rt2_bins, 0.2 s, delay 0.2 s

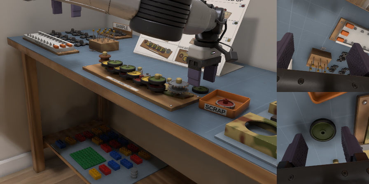R 495 -530 39, 0 0 -100, -98 20 0, 61. L 448 17 180, 0 0 -100, 0 100 0, 94. Base. Camera -296 -889 323, 74 56 -37, 61 -79 4

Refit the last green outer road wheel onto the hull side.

0 128 128 122 128 128 128 90 128 128 128 128 128 128 0 128 128 128
